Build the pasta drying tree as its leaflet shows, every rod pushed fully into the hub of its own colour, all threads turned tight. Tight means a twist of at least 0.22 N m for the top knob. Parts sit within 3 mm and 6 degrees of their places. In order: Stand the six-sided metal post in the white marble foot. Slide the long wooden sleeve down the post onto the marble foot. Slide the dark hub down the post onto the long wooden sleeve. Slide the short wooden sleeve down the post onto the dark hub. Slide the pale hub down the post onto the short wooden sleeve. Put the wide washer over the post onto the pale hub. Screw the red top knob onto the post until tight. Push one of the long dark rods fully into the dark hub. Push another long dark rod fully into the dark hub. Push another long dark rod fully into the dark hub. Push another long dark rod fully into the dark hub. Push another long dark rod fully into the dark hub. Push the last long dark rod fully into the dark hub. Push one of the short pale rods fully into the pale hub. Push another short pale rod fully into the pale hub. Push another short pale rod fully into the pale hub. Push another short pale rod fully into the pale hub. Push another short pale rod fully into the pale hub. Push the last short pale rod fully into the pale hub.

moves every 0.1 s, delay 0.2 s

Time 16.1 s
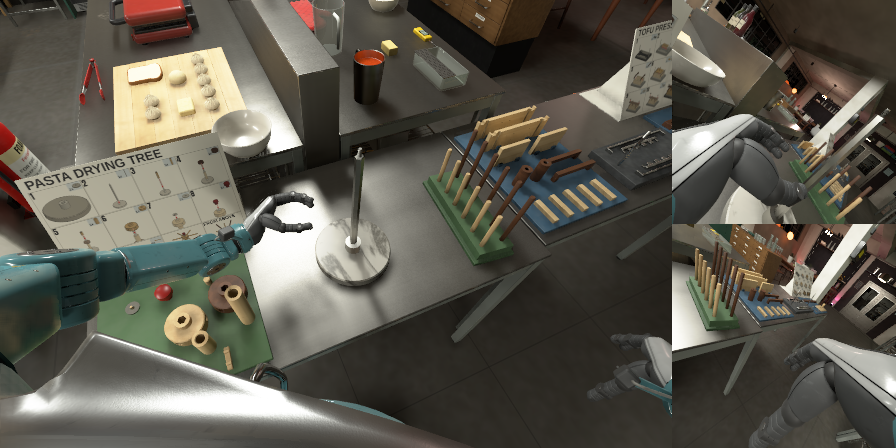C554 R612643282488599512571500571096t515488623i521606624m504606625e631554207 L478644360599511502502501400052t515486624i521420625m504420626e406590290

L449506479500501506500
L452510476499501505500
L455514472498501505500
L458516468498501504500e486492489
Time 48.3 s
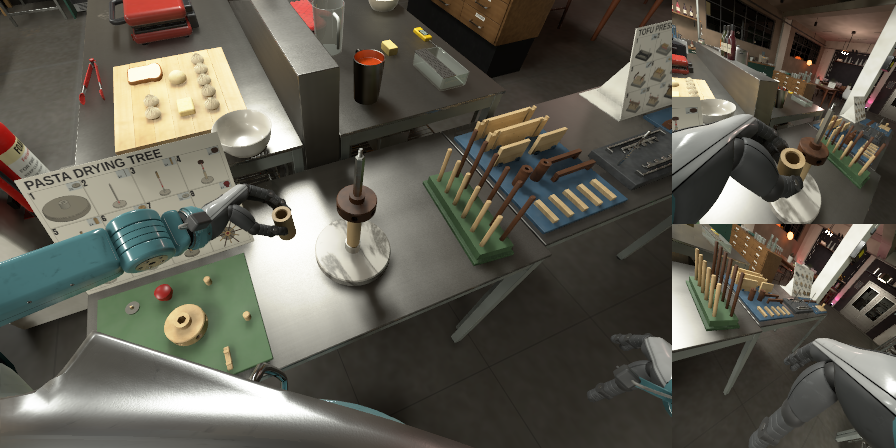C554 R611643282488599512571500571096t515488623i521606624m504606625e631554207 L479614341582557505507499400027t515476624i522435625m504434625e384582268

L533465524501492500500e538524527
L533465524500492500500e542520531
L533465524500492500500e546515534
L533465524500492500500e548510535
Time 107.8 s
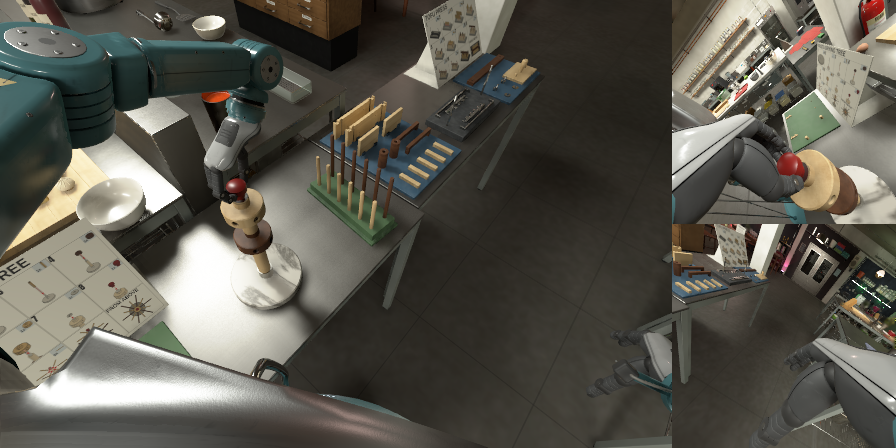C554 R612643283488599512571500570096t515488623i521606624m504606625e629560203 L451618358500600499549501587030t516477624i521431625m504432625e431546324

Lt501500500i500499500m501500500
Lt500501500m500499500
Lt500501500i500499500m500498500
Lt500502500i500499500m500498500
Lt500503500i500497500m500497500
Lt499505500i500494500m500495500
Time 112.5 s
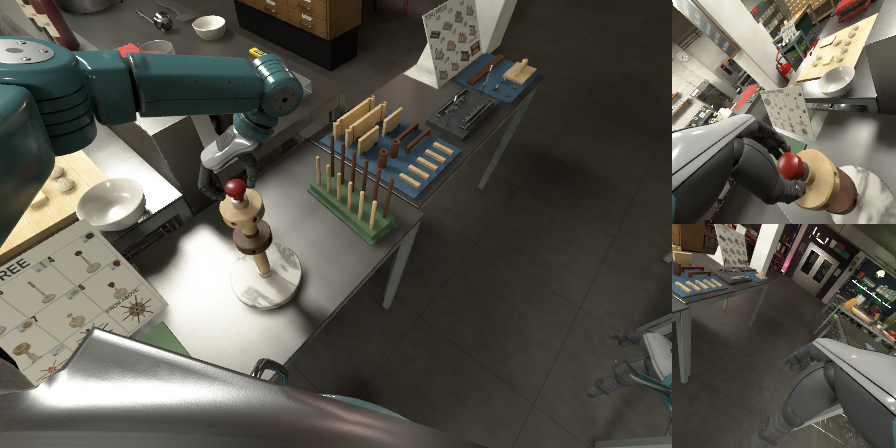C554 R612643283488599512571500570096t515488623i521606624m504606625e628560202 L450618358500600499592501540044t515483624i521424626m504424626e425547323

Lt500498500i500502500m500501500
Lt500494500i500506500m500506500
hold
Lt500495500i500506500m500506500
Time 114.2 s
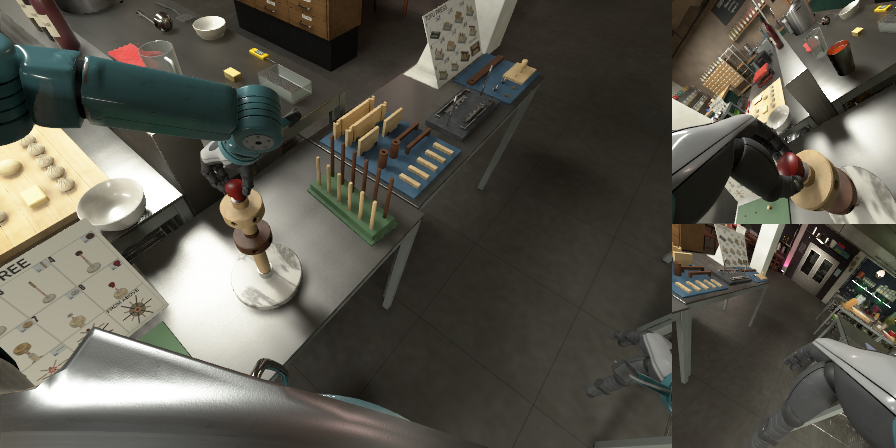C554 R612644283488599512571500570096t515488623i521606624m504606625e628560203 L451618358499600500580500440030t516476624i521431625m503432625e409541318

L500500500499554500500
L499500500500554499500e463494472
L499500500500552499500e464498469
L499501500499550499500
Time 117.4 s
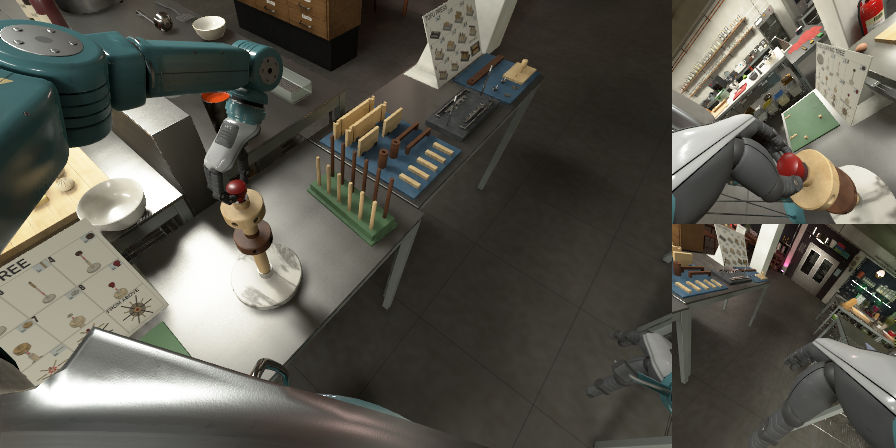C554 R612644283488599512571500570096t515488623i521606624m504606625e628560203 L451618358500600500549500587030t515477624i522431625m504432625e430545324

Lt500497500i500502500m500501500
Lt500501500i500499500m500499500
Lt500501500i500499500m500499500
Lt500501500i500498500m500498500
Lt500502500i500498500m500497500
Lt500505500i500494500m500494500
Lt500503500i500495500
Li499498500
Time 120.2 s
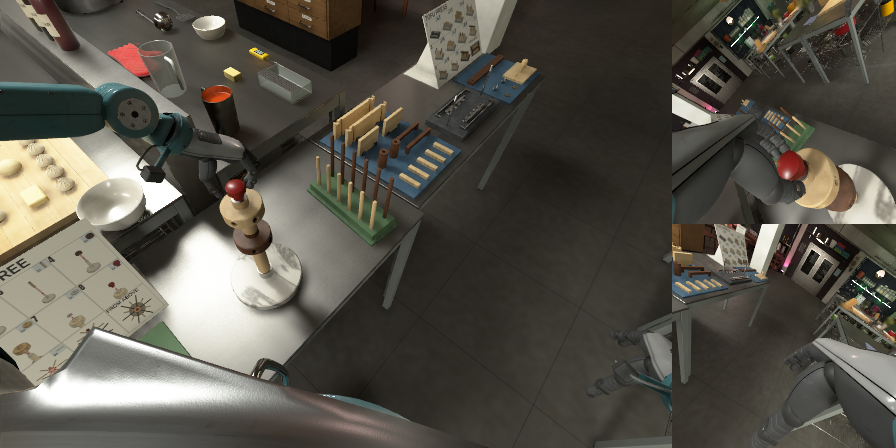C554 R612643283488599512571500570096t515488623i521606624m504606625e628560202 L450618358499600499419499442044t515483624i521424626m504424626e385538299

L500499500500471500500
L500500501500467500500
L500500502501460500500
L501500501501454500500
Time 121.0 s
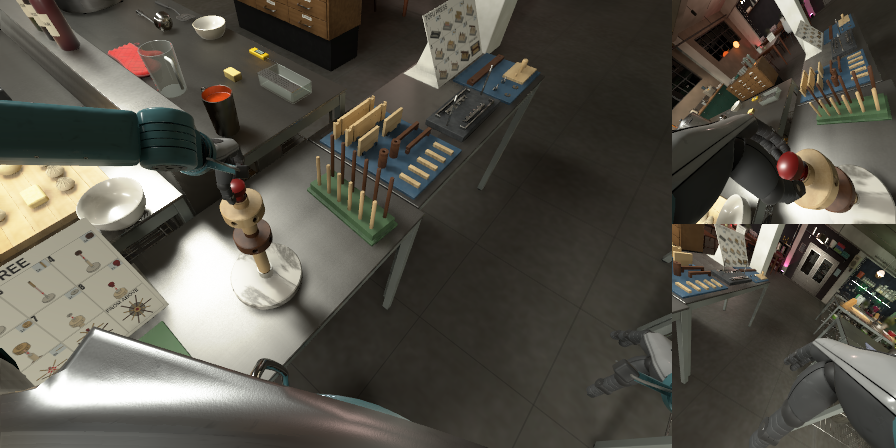C554 R612643283488599512571500570096t515488623i521606624m504606625e629560203 L451618358500600499517499401044t515483624i521424626m504424626e393545307

L500501500500447501500e540510524
L500501499499447501500
L501500500499446501500
L501500499499446501500e534510512
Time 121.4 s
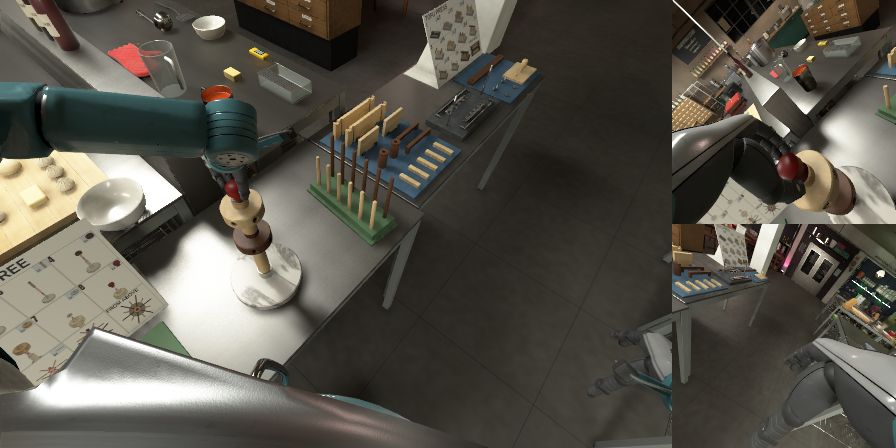C554 R612643283488599512571500570096t515488623i521606624m504606625e628560202 L450618358501600500582500443044t515483624i521424626m504424626e409550317

L500501499499447501500e532497512
L500500499500456501500e525489510
L501499500500476501500
L500499500500493500500
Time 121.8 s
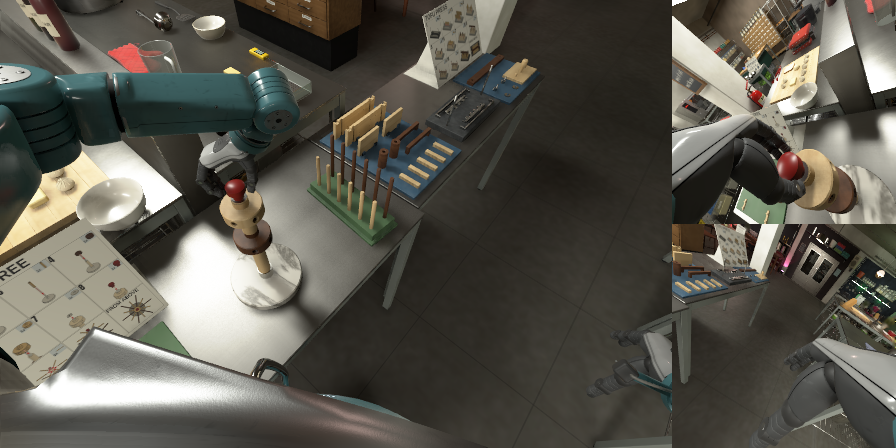C554 R612643283488599512571500570096t515488623i521606624m504606625e628560202 L450618358500600499598500518044t515483624i521424626m504424626e422550322

hold
hold
Lt500494500i500505500m501505500
hold
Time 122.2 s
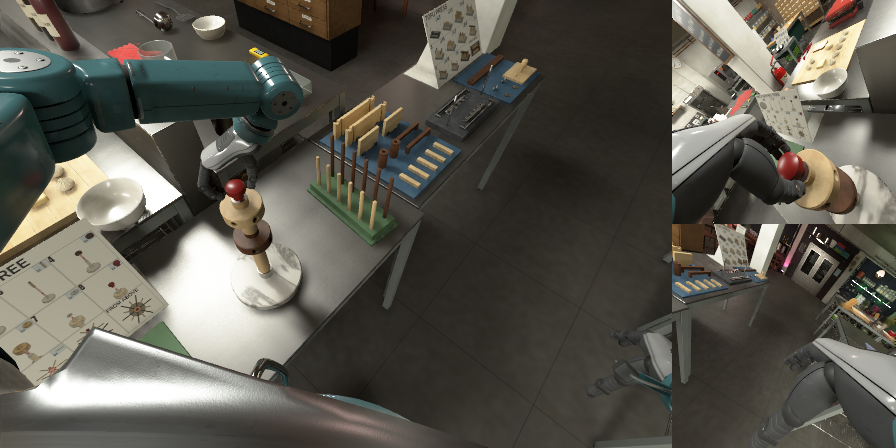C554 R612643283488599512571500570096t515488623i521606624m504606625e629560203 L450618358500600499595500530044t515483624i521424626m504424626e423550322

Lt500494500i500506500m500506500
L500500500t500499500i500506500m500506500
Lt500501500i500501500m500506500
Lt500496499i500503499m500501499
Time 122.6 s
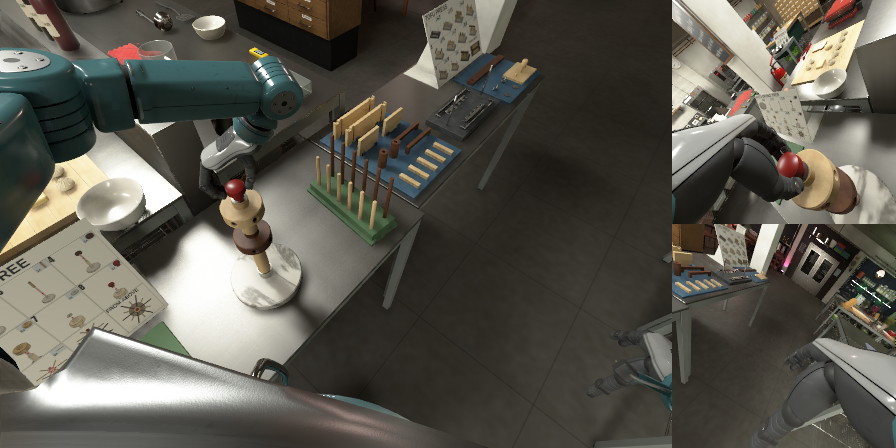C554 R612643283488599512571500570096t515488623i521606624m504606625e628560202 L450618358500600499595500530034t515478625i521429626m504430626e423550322

Lt502482496i500509497m500503498
Lt503472492i500516495m500506497
L500500500500508500500t503469490i499520494m500509497
L500500500500528500500
L500500500500545500500m501510497e478486495
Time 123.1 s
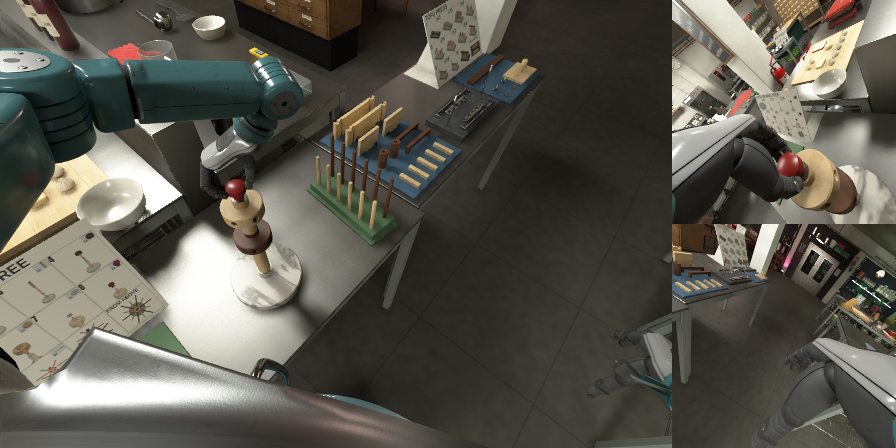C554 R612643283488599512571500570096t515488623i521606624m504606625e628560202 L450618358500600499596500529030t515476624i522431625m504431625e422550322

L500500500500552499500
L500500500500553499500i500521494
L500500500500553500500
L500500500500552500500e464489482
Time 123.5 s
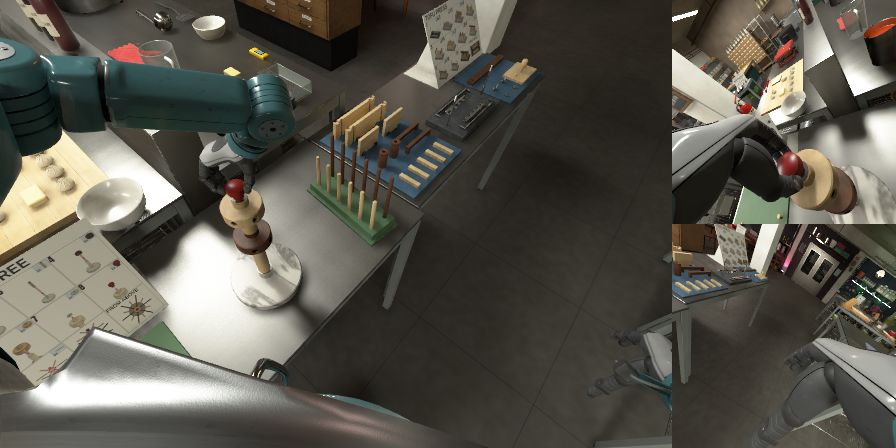C554 R612643283488598512571500570096t515488623i521606624m504606625e628560203 L450618358500600500593500464030t515476624i521431625m504432625e411544319

L500500500499552499500
L500500500499553499500e462491474
L500500500500553499500
L500500500500552499500
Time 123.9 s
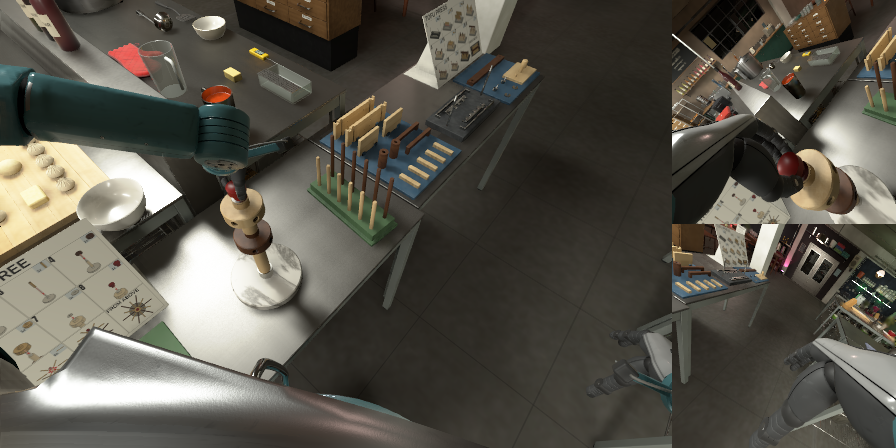C554 R612644283488599512571500570096t515488623i521606624m504606625e628560202 L451618358500600499540500408030t515476624i522431626m504432625e396541310

L499501500499550500500e476490478
L499501500499546500500
Re500500501 L499500501499536499500e495488494
L499500501499526499500
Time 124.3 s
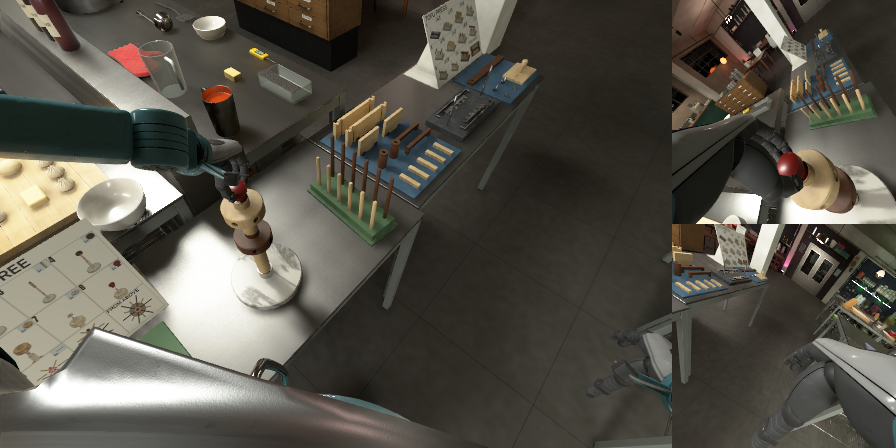C554 R612643283488599512571500570096t515488623i521606624m504606625e629560203 L451618358499600500465499406030t515476624i522431626m504432625e386537301

L500501501500522499500
L500501500500522500500
L499500501500522501500
L499500501500523501500e501507502
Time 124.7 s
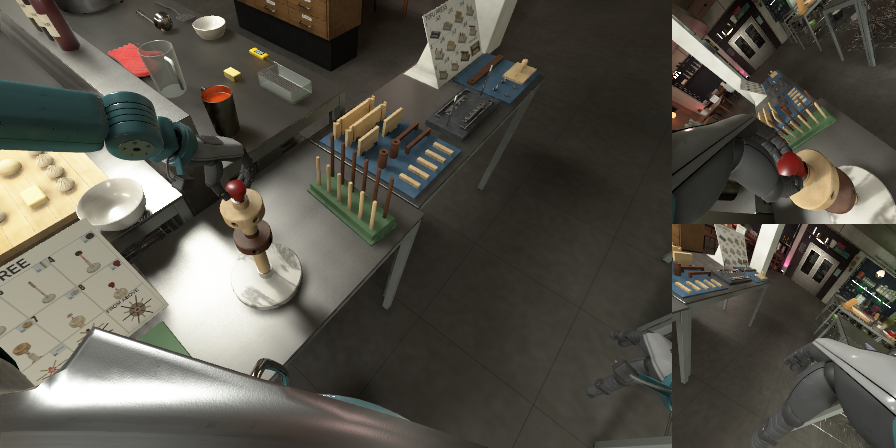C554 R612643283488599512571500570096t515488623i521606624m504606625e628560203 L451618358500600500431500427030t515476624i522431626m504432625e386533301

L500500501499524500500
Re500500499 L500500500499524500500e500520500
L501500500500525500500
L500500500500534500500e509521507
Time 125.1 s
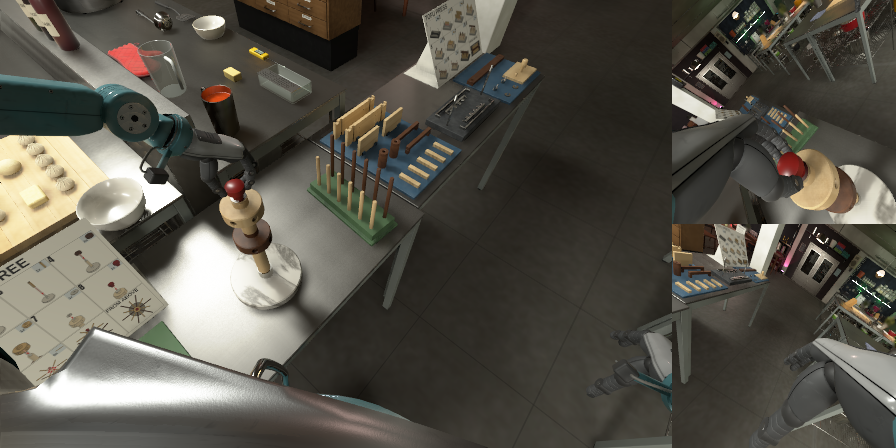C554 R612643283488599512571500570096t515488623i521606624m504606625e629560203 L450618358499600499411499454030t515477624i522431626m504432625e387537302

L500500500500545500500
L500501500500552499500
L501500500500554500500
L501500500500553501500e546506531
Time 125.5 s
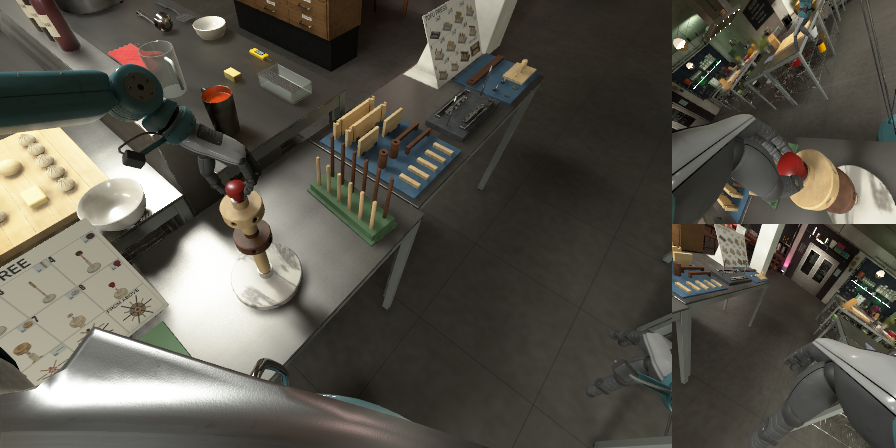C554 R612644283488599512571500570096t515488623i521606624m504606625e628560203 L450619358500600499400500508030t515476624i522431626m504432625e395546308

L500500501500553501500
L500500501500554501500
L500500500500554501500e549498518
L500500501501553501500
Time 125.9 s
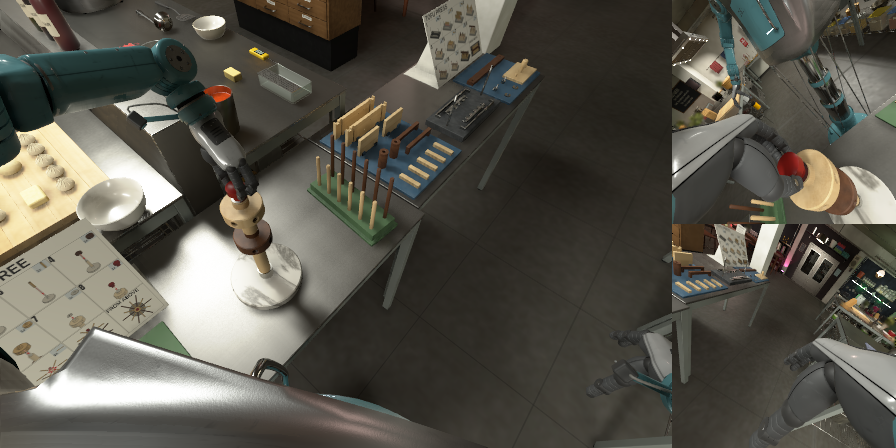C554 R612643283488599512571500570096t515488623i521606624m504606625e628560202 L451618358501600499436501576030t515476624i522431626m504432625e414549320

L500500501501553501500
L499500501501554501500e524492506
L499500501501553501500
L499500502501536502500
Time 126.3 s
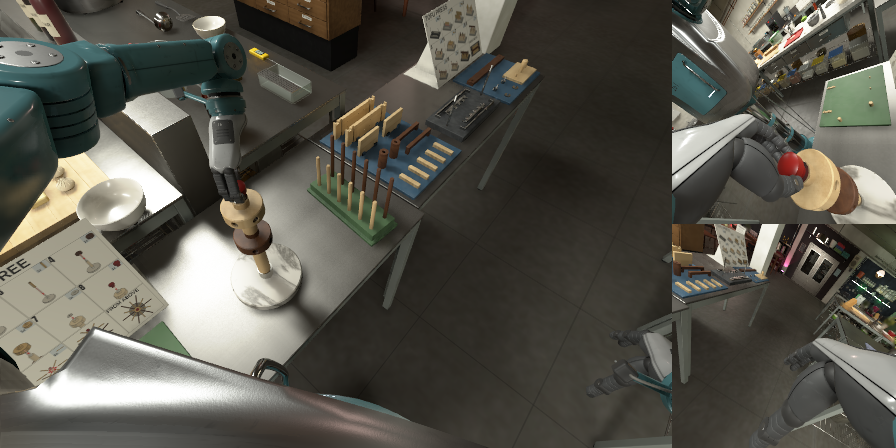C554 R612644283488599512571500570096t515488623i521606624m504606625e628560202 L451619357501600499508501600030t515476624i522431626m505432625e429547324

L500500502501515501500
hold
L499500501
hold
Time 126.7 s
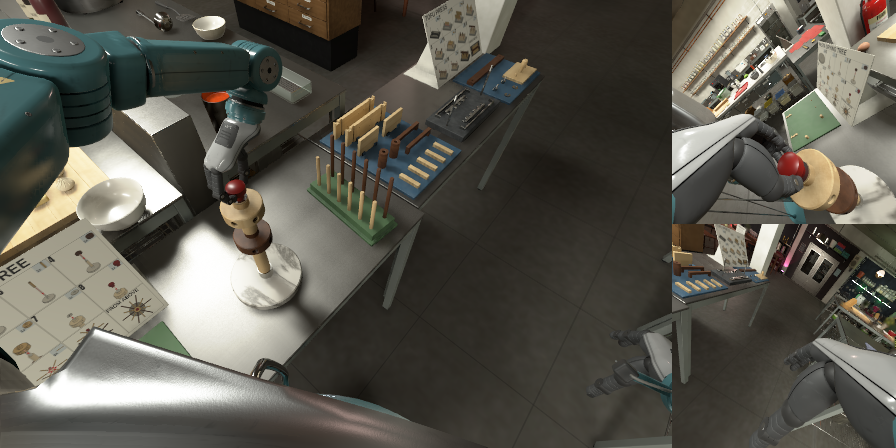C554 R612643283488599512571500570096t515488623i521606624m504606625e628560202 L451618358500600499549501587030t515476624i522431626m505432625e430545325

hold
Lt503476493i498517495m500508497
Lt501491498i499506498m500503499
Lt500501500i500499500m500499500
Lt500501500m500499500
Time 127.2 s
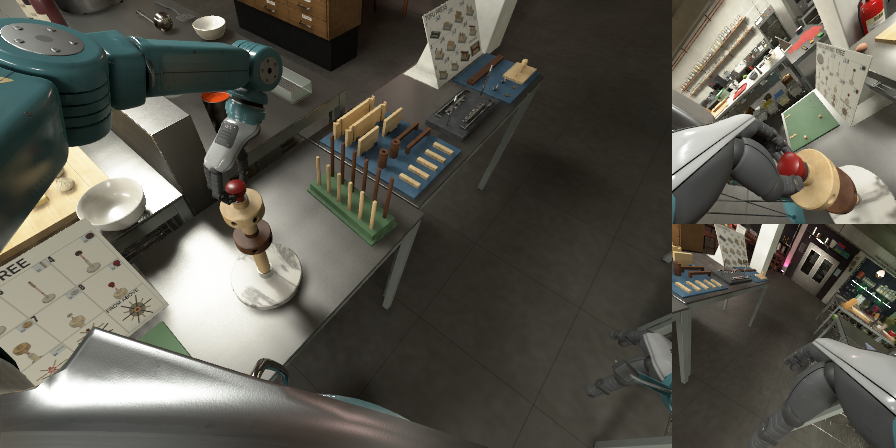C554 R612643283488599512571500570096t515488623i521606624m504606625e628560202 L451618358500600500549500587031t515477624i522431626m504432625e430545325

Lt500501500i500498500m500498500
Lt500501500i500498500m500498500
Lt500504500i500495500m500495500
Li500495500m500495500
Li499497500
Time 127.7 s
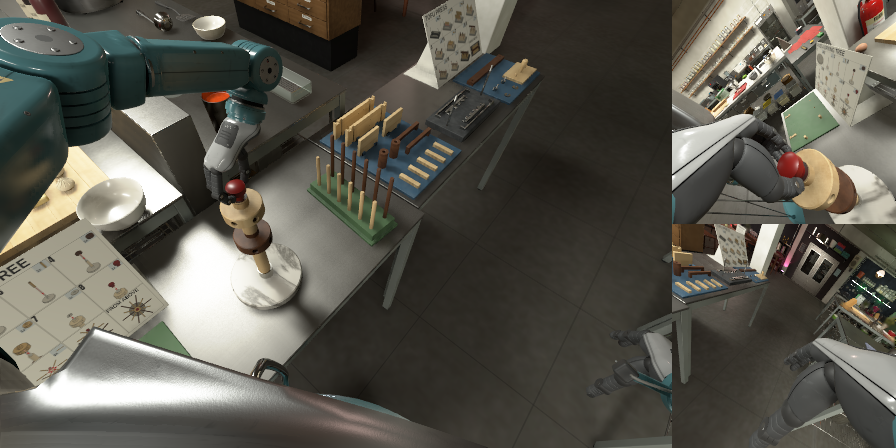C554 R612643283488599512571500570096t515488623i521606624m504606625e628560202 L451618358500600500549500587038t515480624i522427626m504428626e430545325

Lt500501500
L500500500500498500500
L500500500500480500500
L500500500500459500500
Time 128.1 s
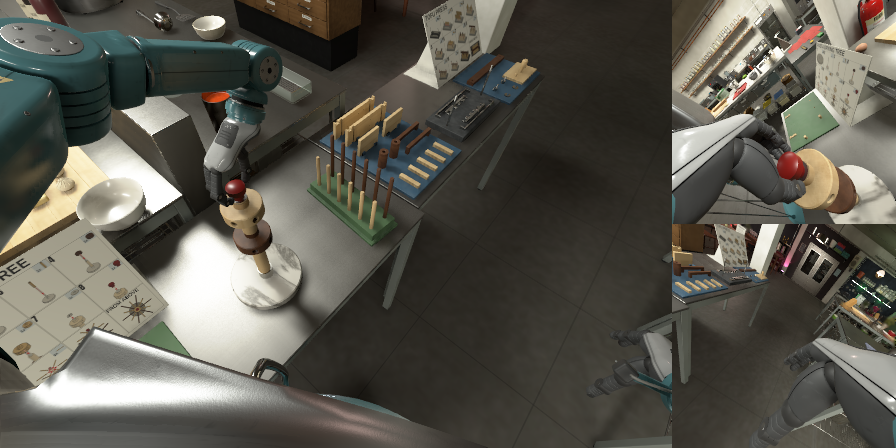C554 R612643283488599512571500570096t515488623i521606624m504606625e628560202 L451618358500600500548500588044t515483624i521424626m504424626e430545325

L499500500500449500500e486507498
L499500500500447500500
L500500500500446500500
L500500499500446500500e457497487
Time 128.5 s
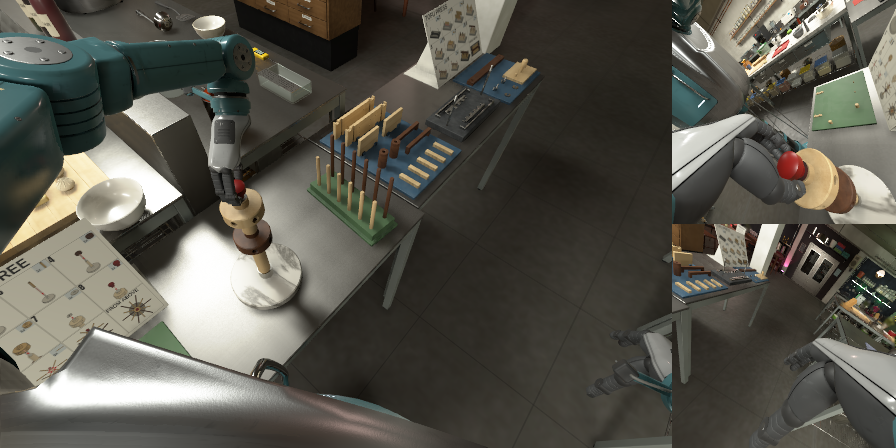C554 R612643283488599512571500570096t515488623i521606624m504606625e628560202 L450618358499600500481500598044t515483624i521424626m504424626e424548323

L500500499500446500500
L500500500500446500500
L500500500501446499500e451493472
L500499499501446499500
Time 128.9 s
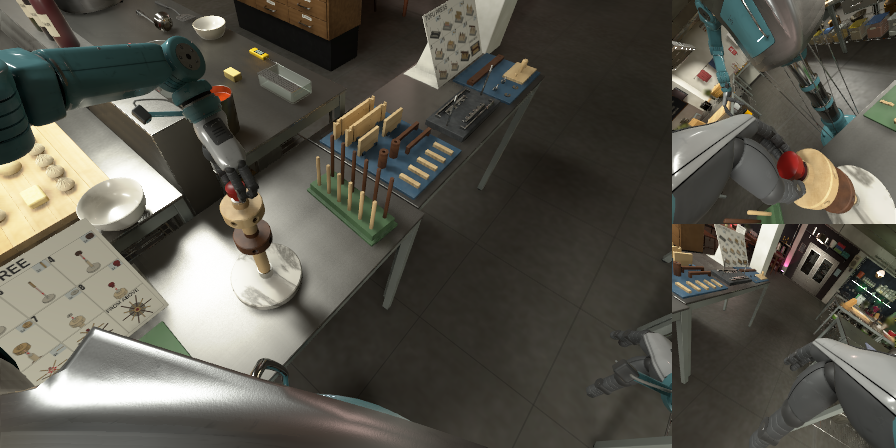C554 R612643283488599512571500570096t515488623i521606624m504606625e628560202 L450619358498600499416499554044t515483624i521424626m504424626e405547315

L500499499501447500500
L500500499501449500500e471485476
L501499500501457499500
L501499499501467499500
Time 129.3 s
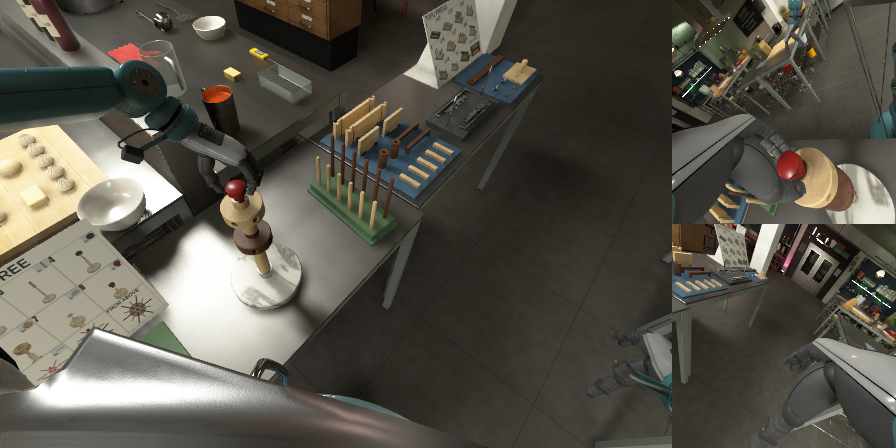C554 R612643283488599512571500571096t515488623i521606624m504606625e629560203 L450619358498600499402498478044t515483624i521424626m504424626e389541304

L501500499501472499500
L501500499500473499500
L501500499500473500500
L501500499500473500500
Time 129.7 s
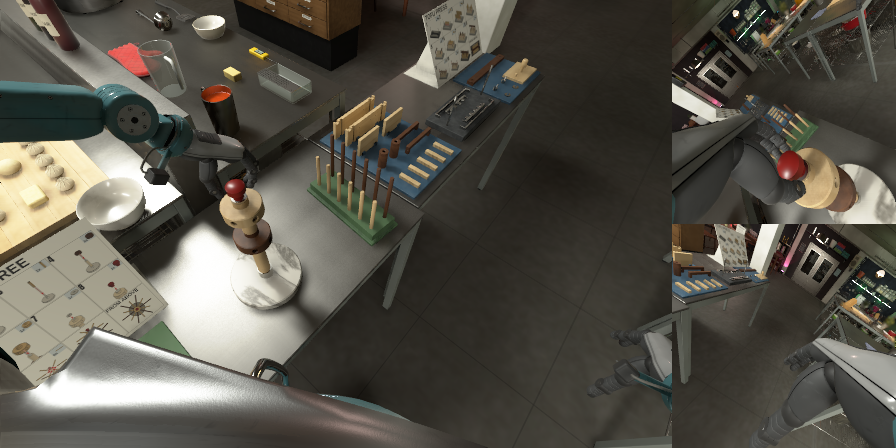C554 R612643283488599512571500570096t515488623i521606624m504606625e629560202 L450618358499600499422499438044t515483624i521424626m504424626e385537300

L501499500500472500500
L500499501500471500500
L500500501501463500500
L500500501501454500500
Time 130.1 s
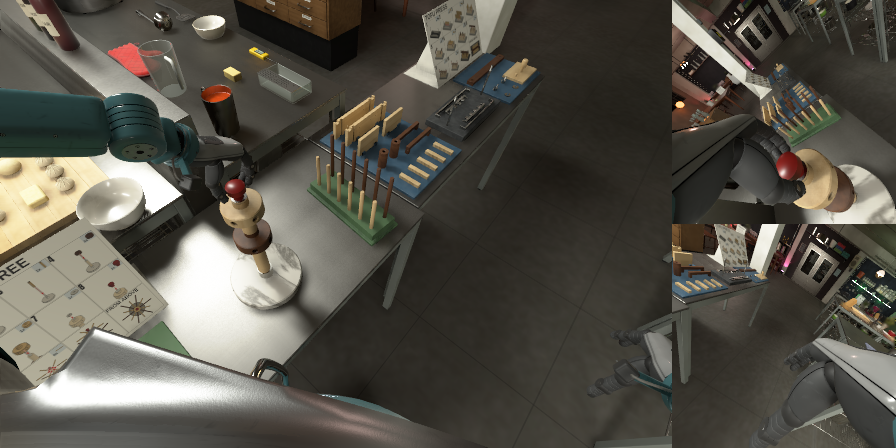C554 R612643283488599512571500570096t515488623i521606624m504606625e629560202 L451618357499600499453498412044t515483624i521424626m504424626e385539299

L500499501501448500500
L501500501500446500500
L501501501500446501500e537508530
L500501500500446501500
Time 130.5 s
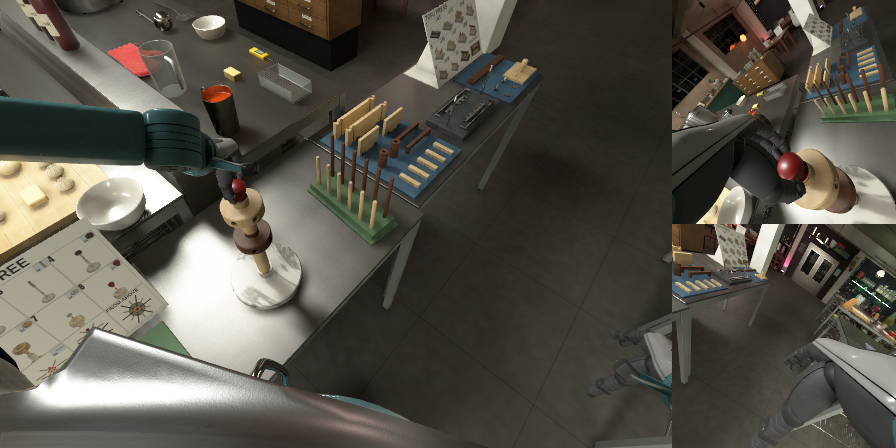C554 R612643283488599512571500570096t515488623i521606624m504606625e629560203 L451618358501600499524499403044t515483624i521424626m504424626e393544307

L500500500500446501500
L500500499499446501500e541510521
L501500499499446501500
L501500499499446501500
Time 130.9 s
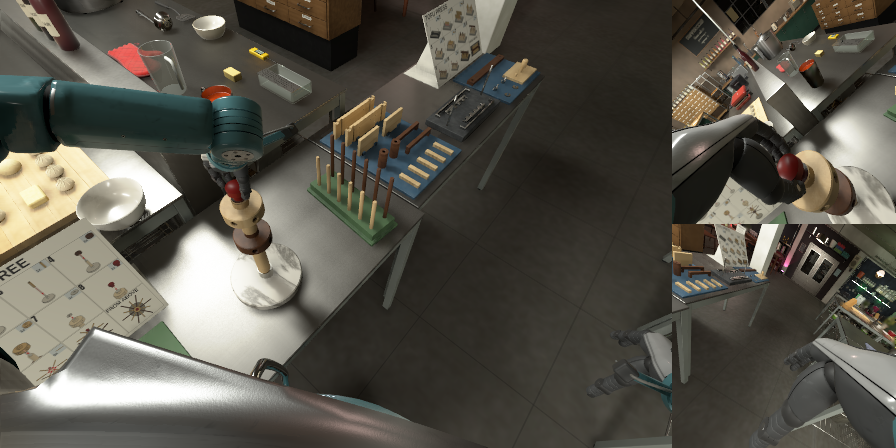C554 R612643283488599512571500570096t515488623i521606624m504606625e628560202 L450618358501600500587499450044t515483624i521424626m504424626e409548317

L500502499499446501500e533506511
L500501499499447501500e529493510
L501499500500464501500e520491507
L501499500500486500500
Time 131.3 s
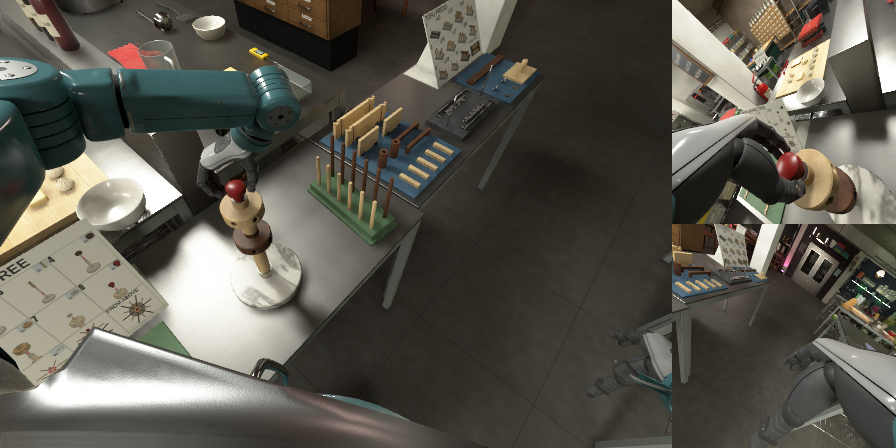C554 R612643283488599512571500570096t515488623i521606624m504606625e628560202 L450619358500600499596500528044t515483624i521424626m504424626e422550322

hold
hold
Lt500498500i500503500m500502500
Lt500494500i500506500m500505500
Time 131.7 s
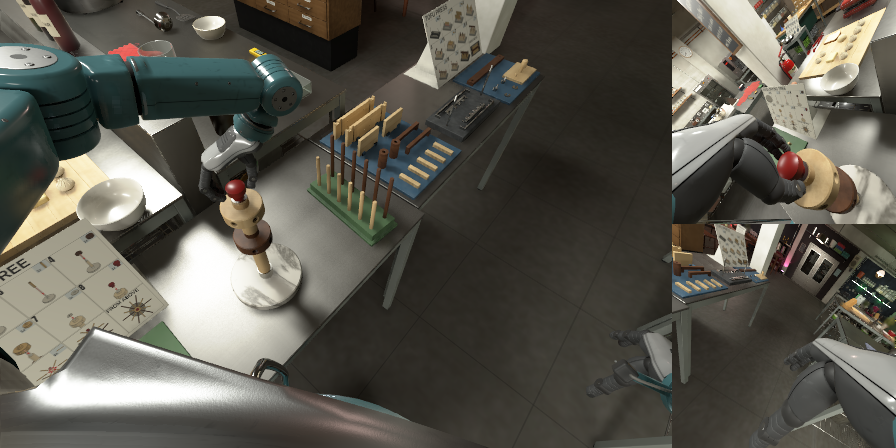C554 R612643283488599512571500570096t515488623i521606624m504606625e628560203 L451619358500600499592500540044t515483624i521424626m504424626e424549323

Li500506500m500505500
Lt500495500i500506500m500506500
Lt500501500i500501500m500506500
Lm500506500
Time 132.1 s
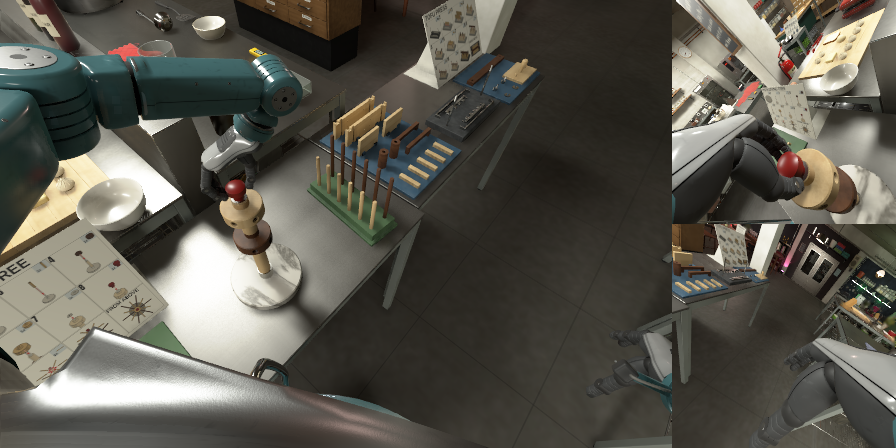C554 R612644283488599512571500570096t515488623i521606624m504606625e628560202 L451619358500600499592500539034t515478625i521429626m504430626e424549323

Lt501488498i500509498m500503499
Lt502474493i499517495m500505497
L500500500500501500500m500505497
L500500501500517500500t502473492i499517495m500508497
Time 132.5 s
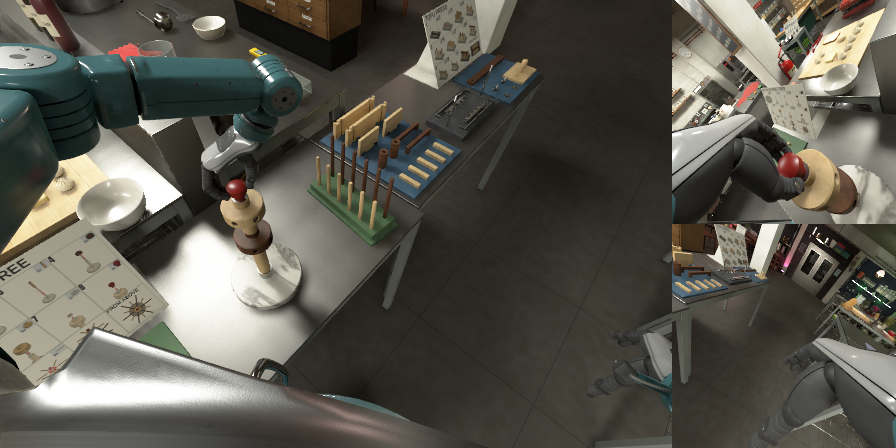C554 R612644283488599512571500570096t515488623i521606624m504606625e628560202 L451619358500600499592500539031t515478624i521431625m504432626e424549323

L500499501500538500500t502473492i499518495e486489498
L500499500500550500500t502473491i499519494
L500500499500553500500t503469489i499521493m501509496
L500500500500553499500t503466488i499524492m501511496e468487489
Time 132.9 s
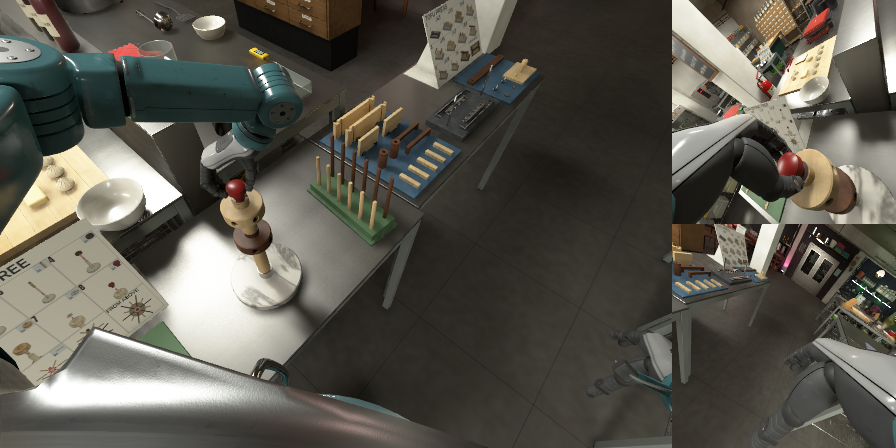C554 R612643283488599512571500570096t515488623i521606624m504606625e628560202 L450619358499600499600501493030t515476624i521431626m504432625e419546322

L500499500500552499500t503465486i499525491m501512495
L500499500500552500500
L500500500500553500500e461489478
L499500500499553499500t503465486
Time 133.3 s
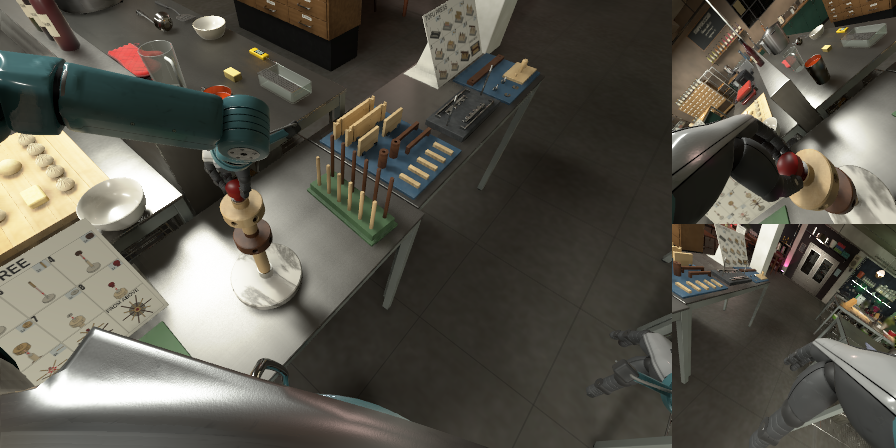C554 R612643283488598512571500570096t515488623i521606624m504606625e628560202 L451619358499600500565500424030t515476624i520431625m504432625e405541316

L499499500499552499500
L499500500500552499500e469494473
L500500500500552499500
L499500500499544499500
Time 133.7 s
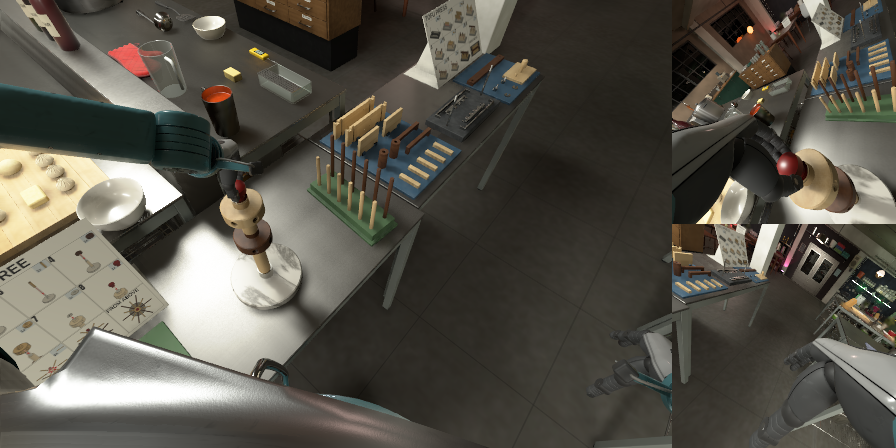C554 R612644283488599512571500570096t515488623i521606624m504606625e628560202 L451619358499600499492499400030t516476624i520431625m504432625e390538305

L499500501499534499500
Re500501500 L500500501499529500500e503483503
L500500500500528500500
L499500501500524500500
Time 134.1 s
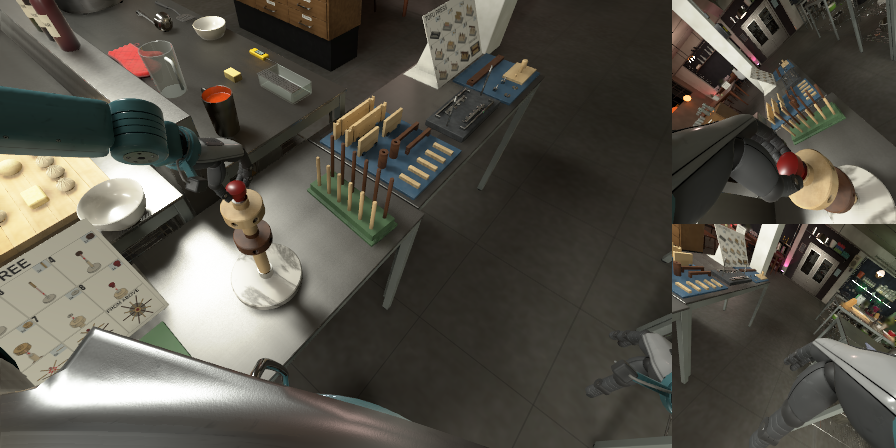C554 R612644283488599512571500570096t515488623i521606624m504606625e628560202 L451619357500600499440499420029t516476624i520431625m504432625e387533301

L499500502500521500500e503499503
L500500501500520500500
L500500500500520500500e495520497
L500500500500521500500
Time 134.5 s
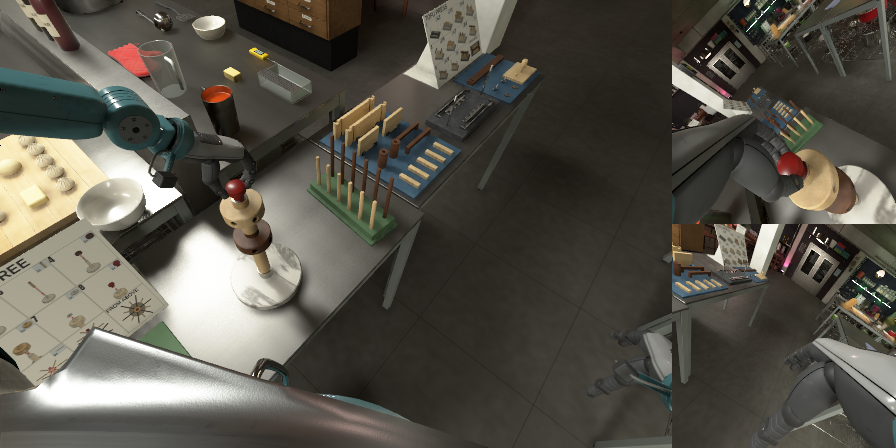C554 R612643283488599512571500570096t515488623i521606624m504606625e628560202 L450619358500600499417499444029t516476624i520431625m504432625e388532303

Re500499500 L500500500500529500500t501465486m501511496e502523502
L500500500500539500500
L500500500500546500500
L501500501500550500500
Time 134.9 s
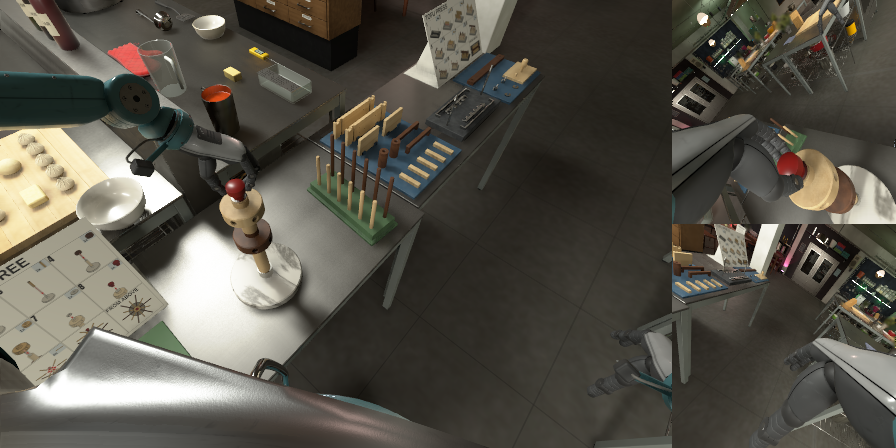C554 R612643283488599512571500570096t515488623i521606624m504606625e628560202 L450619358499600499401499483030t516476624i520431625m504432625e389541304

L501500501500553500500
L500500500500554500500
L500500500500553500500e549505526
L501500501500553501500
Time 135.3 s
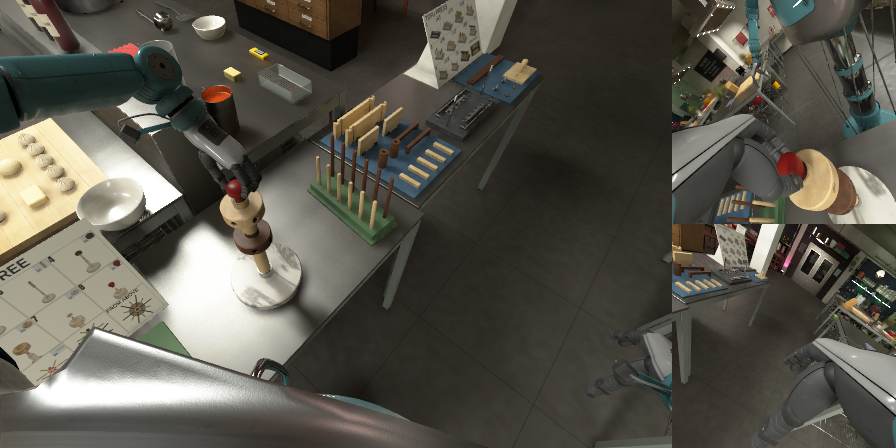C554 R612643283488599512571500570096t515488623i521606624m504606625e628560202 L450619358501600499417501556030t515476624i520431625m504432625e405547315

L501499501501544501500
L500499500500523501500
hold
hold
